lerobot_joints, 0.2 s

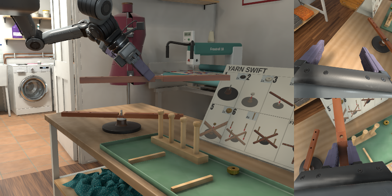R joints -46 126 -42 132 44 -43 -67, 319 -501 241, 64 -24 -73, -34 -94 1, 25. L joints 25 34 -27 103 -58 -16 -140, 538 83 286, 40 -72 -56, -90 -43 -9, 94. Torso joints 597. Base. Camera -206 -1304 331, 54 83 -17, 84 -54 0
{"right_j1.pos": -46.0, "right_j2.pos": 125.9, "right_j3.pos": -41.6, "right_j4.pos": 131.8, "right_j5.pos": 44.4, "right_j6.pos": -43.3, "right_j7.pos": -66.9, "right_grip.pos": 27, "left_j1.pos": 24.6, "left_j2.pos": 34.4, "left_j3.pos": -26.8, "left_j4.pos": 102.9, "left_j5.pos": -57.7, "left_j6.pos": -15.6, "left_j7.pos": -140.1, "left_grip.pos": 100, "t1.pos": 597.1, "forward.pos": 0.0, "left.pos": 0.0, "turn_left.pos": 0.0}

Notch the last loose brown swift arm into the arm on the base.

{"right_j1.pos": -47.1, "right_j2.pos": 125.5, "right_j3.pos": -40.7, "right_j4.pos": 133.2, "right_j5.pos": 48.4, "right_j6.pos": -38.7, "right_j7.pos": -77.0, "right_grip.pos": 0, "left_j1.pos": 24.5, "left_j2.pos": 34.4, "left_j3.pos": -26.8, "left_j4.pos": 102.8, "left_j5.pos": -57.6, "left_j6.pos": -15.6, "left_j7.pos": -140.2, "left_grip.pos": 100, "t1.pos": 597.6, "forward.pos": -0.1, "left.pos": -0.1, "turn_left.pos": 0.0}
